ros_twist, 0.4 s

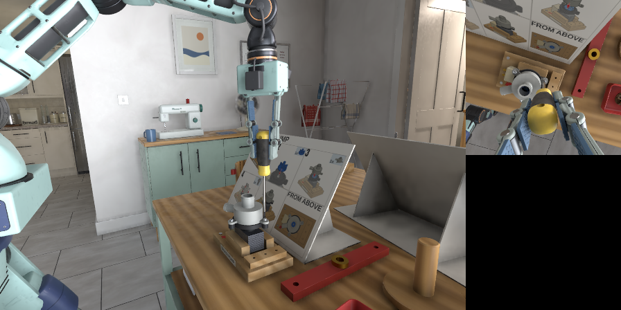R 578 -160 270, 0 0 -100, 58 -81 0, 31. Base. Camera 287 -657 374, 39 90 -20, 91 -40 -4

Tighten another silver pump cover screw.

twist: {linear: {x: -0.009, y: 0.001, z: 0.000}, angular: {x: 0.00, y: 0.00, z: 2.23}}
gripper: {position: 0.022}
cmd_vel: {linear: {x: 0.000, y: 0.000}, angular: {z: 0.000}}
